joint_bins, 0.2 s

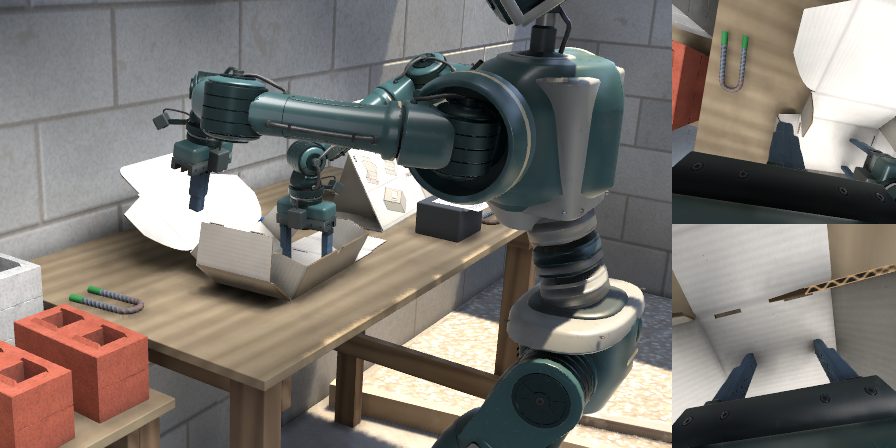R joints 91 15 -121 79 -83 63 -31, 494 -78 796, -1 -4 -100, -100 -5 1, 80. L joints 96 31 -100 80 -91 77 -129, 576 157 949, 18 -3 -98, 2 -100 3, 0. Torso joints 377. Base. Camera -424 1324 1398, 50 -82 -30, -85 -53 4

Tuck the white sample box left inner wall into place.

132 120 125 131 133 125 139 185 126 113 127 110 122 124 128 0 124 128 128 128
